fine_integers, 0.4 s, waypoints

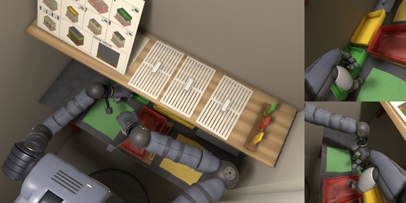R 363 52 1021, -4 2 -100, 54 84 -1, 33, tips 15 23 124, 21 71 126, 4 71 125, -12 72 122, -27 74 109. L 518 168 840, 2 -2 -100, -82 58 -3, 34, tips 15 -22 124, 21 -72 125, 4 -72 125, -13 -72 122, -28 -74 110. Base. Camera 160 -166 2115, 31 16 -94, 51 -86 3
36307,5156,102075,-8701,-29744,-82,3308,1452,2266,12418,2120,7088,12558,395,7060,12503,-1215,7178,12196,-2750,7371,10946,51792,16829,83971,-14422,27852,-415,3425,1472,-2237,12400,2099,-7167,12522,379,-7156,12526,-1270,-7189,12175,-2775,-7424,10950,0,0,0

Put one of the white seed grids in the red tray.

37809,5821,118076,-2963,-29725,-127,3349,1463,2243,12420,2120,7135,12478,397,7066,12500,-1212,7184,12193,-2744,7389,10945,54167,21328,83323,-20035,24199,-108,3448,1484,-2215,12402,2096,-7174,12519,382,-7163,12523,-1267,-7195,12172,-2776,-7441,10950,-2,0,0
